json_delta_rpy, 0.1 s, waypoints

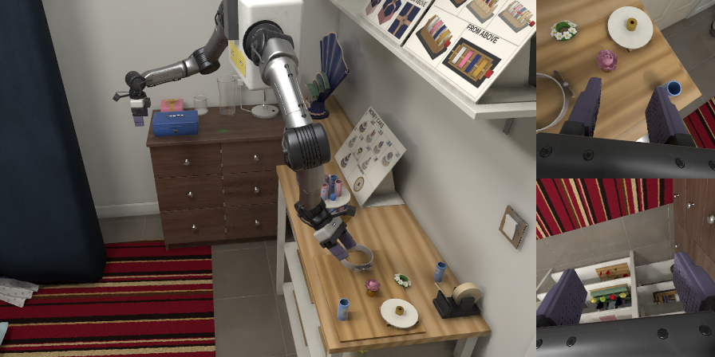R 432 -446 241, 0 0 -100, -24 -97 0, 94. L -100 550 179, -49 56 -67, 75 66 0, 50. Base. Camera 435 1455 1098, -25 -80 -54, -95 30 0

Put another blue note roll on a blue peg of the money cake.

{"right": {"position": {"x": 0.0, "y": 0.1, "z": 0.0}}, "left": {"position": {"x": 20.1, "y": 52.6, "z": -13.0}, "rotation": {"roll": 0.4, "pitch": 0.4, "yaw": 4.0}}, "base": {"forward": 0.3, "left": 0.9, "turn_left": 0.0}}
